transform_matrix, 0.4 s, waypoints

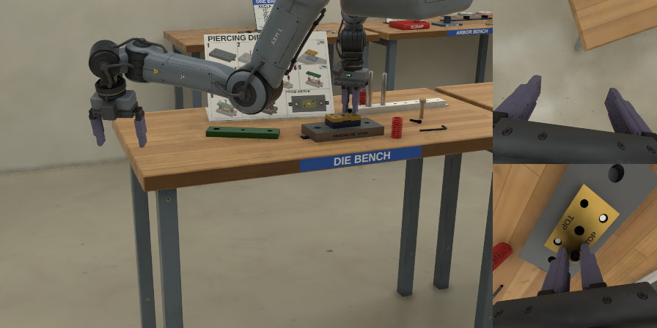R 373 -420 74, 0 -1 -100, 97 24 0, 20. L 558 317 116, 11 -22 -97, -88 -48 1, 94. Base. Camera -628 1274 566, 61 -73 -32, -77 -64 -1
right matrix: -0.240 0.971 0.000 0.373 0.971 0.240 -0.007 -0.420 -0.007 -0.002 -1.000 0.074; gripper: 0.020
left matrix: 0.471 -0.875 0.109 0.558 -0.847 -0.483 -0.223 0.317 0.248 0.012 -0.969 0.116; gripper: 0.094
base: 0.000 0.000 0.000

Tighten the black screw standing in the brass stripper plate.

right matrix: -0.241 0.971 0.000 0.373 0.971 0.241 -0.007 -0.420 -0.007 -0.002 -1.000 0.074; gripper: 0.000
